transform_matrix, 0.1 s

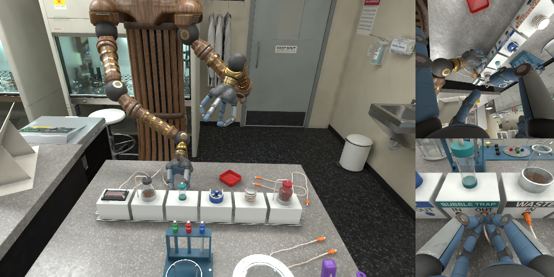R 773 244 50, 82 0 -57, -40 -71 -58, 2, tips 0 -10 178, 9 2 178, 2 11 178, -15 -1 180. L 647 398 353, 32 -35 -88, 34 91 -24, 35, tips 0 28 162, 146 0 158, 0 -27 162, -146 0 157. Base. Camera 1658 392 812, -88 -1 -47, -2 100 2
right matrix: 0.403 -0.402 0.822 0.773 -0.707 -0.707 0.001 0.244 0.581 -0.582 -0.569 0.050; gripper: 0.002; thumb: 0.000 -0.010 0.178; index: 0.009 0.002 0.178; middle: 0.002 0.011 0.178; ring: -0.015 -0.001 0.180
left matrix: -0.886 0.341 0.316 0.647 0.224 0.909 -0.352 0.398 -0.407 -0.241 -0.881 0.353; gripper: 0.035; thumb: 0.000 0.028 0.162; index: 0.146 0.000 0.158; middle: 0.000 -0.027 0.162; ring: -0.146 0.000 0.157
base: 0.000 0.000 0.000

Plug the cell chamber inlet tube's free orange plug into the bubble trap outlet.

right matrix: 0.405 -0.403 0.821 0.771 -0.707 -0.707 0.002 0.244 0.580 -0.581 -0.571 0.049; gripper: 0.000; thumb: 0.000 -0.004 0.173; index: -0.001 0.000 0.169; middle: 0.000 0.000 0.170; ring: 0.000 0.000 0.169
left matrix: -0.882 0.336 0.330 0.648 0.228 0.918 -0.324 0.395 -0.412 -0.210 -0.886 0.356; gripper: 0.036; thumb: 0.000 0.027 0.162; middle: 0.000 -0.028 0.163; ring: -0.146 0.000 0.158
